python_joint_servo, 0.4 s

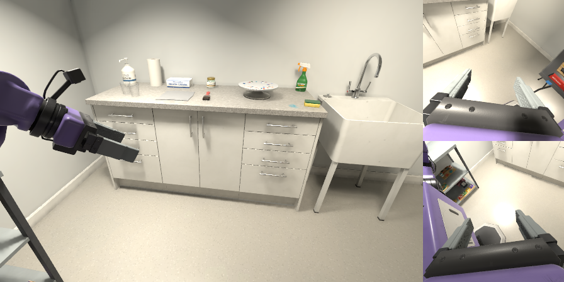R joints 144 83 95 142 118 82 -15, 261 -115 352, 26 69 -68, 91 -41 -7, 94. L joints 148 101 84 118 78 107 -33, 398 385 382, 68 -39 -62, -47 -88 4, 94. Torso joints 616. Base. Head 26 28. Camera 133 40 600, 79 39 -47, 44 -90 0
right.servo_j([2.505, 1.450, 1.657, 2.483, 2.060, 1.424, -0.257])
right.gripper.move(0.094)
left.servo_j([2.591, 1.760, 1.473, 2.056, 1.369, 1.871, -0.573])
left.gripper.move(0.094)
torso.move(0.616)
base.move(0.000, 0.000, 0.000)
head.move(0.458, 0.490)

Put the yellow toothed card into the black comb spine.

right.servo_j([2.509, 1.452, 1.661, 2.486, 2.063, 1.426, -0.254])
left.servo_j([2.593, 1.763, 1.477, 2.060, 1.368, 1.876, -0.574])
base.move(0.083, 0.000, 0.000)
